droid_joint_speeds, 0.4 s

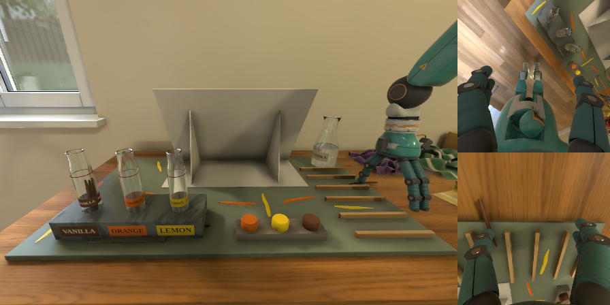R joints 17 116 -69 96 -49 40 8, 165 -632 39, -9 8 -99, -78 62 12, 126, tips 0 -76 145, 12 74 146, -12 74 147. L joints 122 32 -67 71 -69 107 -19, 439 -21 429, 1 0 -100, 0 -100 0, 126, tips 0 75 145, 12 -74 147, -12 -74 147. Torso joints 479. Base. Head -46 21. Camera 173 -66 293, 65 -67 -36, -72 -70 0

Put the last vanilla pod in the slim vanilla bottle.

[-0.01, 0.00, -0.05, -0.06, 0.10, 0.00, -0.13, 0.00, 0.000, 0.003, 0.002, 0.000, 0.000, 0.000, 0.000, 0.000, 0.000, 0.00, 0.00, 0.00, 0.00, 0.00, 0.00, 0.00, 0.00, 0.000, 0.000, 0.000, 0.000, 0.000, 0.000, 0.000, 0.000, 0.000, 0.000, 0.000, 0.000, 0.000, 0.00, 0.00]
